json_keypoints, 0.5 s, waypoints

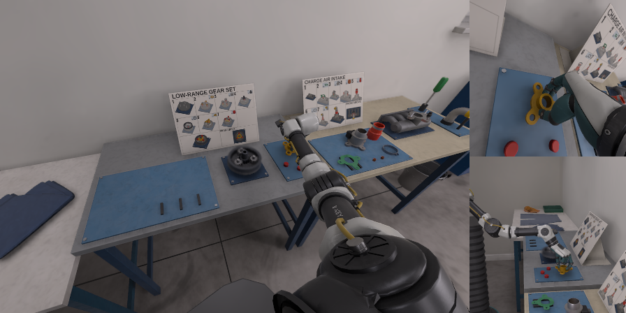R 503 -668 44, 0 1 -100, 70 -71 -1, 32, tips 15 22 124, 24 68 126, 6 70 124, -10 42 57, -22 42 52. Base. Head -33 43. Camera 67 -52 640, 60 -39 -69, -54 -84 0
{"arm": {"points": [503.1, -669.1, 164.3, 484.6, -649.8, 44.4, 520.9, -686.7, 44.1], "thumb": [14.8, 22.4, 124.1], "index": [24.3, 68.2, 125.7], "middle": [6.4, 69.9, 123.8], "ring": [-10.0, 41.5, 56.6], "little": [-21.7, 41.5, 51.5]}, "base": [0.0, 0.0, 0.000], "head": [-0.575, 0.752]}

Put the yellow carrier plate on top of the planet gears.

{"arm": {"points": [514.7, -604.6, 208.7, 503.1, -590.4, 88.7, 527.0, -618.2, 88.7], "thumb": [18.0, 42.5, 119.0], "index": [21.9, 52.9, 121.4], "middle": [6.3, 65.3, 122.1], "ring": [-10.2, 43.7, 55.5], "little": [-21.1, 41.0, 52.0]}}
